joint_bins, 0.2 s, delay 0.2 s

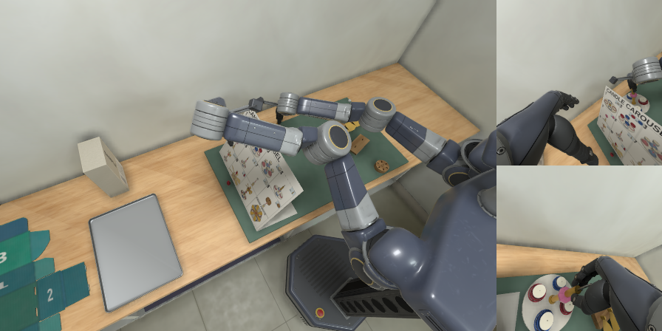R joints -11 88 -87 31 49 -90 90, 680 -35 163, 0 -1 -100, 67 -75 0, 9, tips 14 32 124, 24 56 125, 7 56 125, -10 43 56, -22 41 51. L joints -8 112 75 59 -55 -107 -56, 601 290 418, 2 -23 -97, -93 35 -10, 96, tips 15 12 123, 21 -106 124, 4 -106 125, -13 -107 122, -28 -104 102. Torso joints 564. Base. Camera 198 537 981, 39 -33 -86, -60 -80 4

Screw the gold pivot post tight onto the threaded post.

128 128 128 128 128 128 128 50 128 126 127 128 131 128 128 132 127 128 127 129 128 128 128 128 128 128 128 128 128 128 255 128 128 128 128 128 128 128 128 128 128 128 128 128 128 128 128 128 128 128
